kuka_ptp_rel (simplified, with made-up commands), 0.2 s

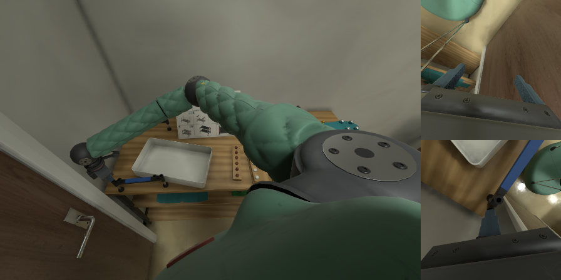R joints 73 16 -102 92 72 -75 -23, 697 108 930, 0 0 -100, -97 -22 0, 0. L joints -57 34 -15 122 -18 -34 37, 155 300 696, 49 -6 -87, 21 98 5, 110. Torso joints 897. Base. Head -38 50. Camera 118 -44 1652, 50 -40 -77, -62 -79 0

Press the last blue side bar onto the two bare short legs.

R: PTP_REL {A1 -0.85, A2 -0.23, A3 -0.28, A4 -0.95, A5 -0.65, A6 0.63, A7 -0.38}
